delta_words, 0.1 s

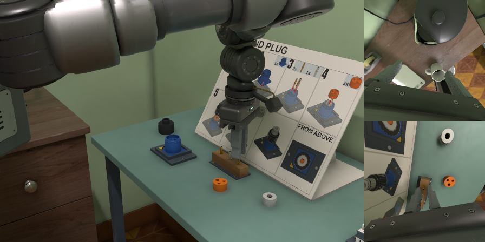R 120 441 868, 0 100 0, -52 0 -85, 18. L -650 226 1139, 0 100 0, 91 0 -42, 110. Base. Camera 502, -1 39 92, 100 2 0

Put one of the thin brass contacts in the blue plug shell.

R right 1 down 10 away 1 tipaway 0 L right 0 B500500500
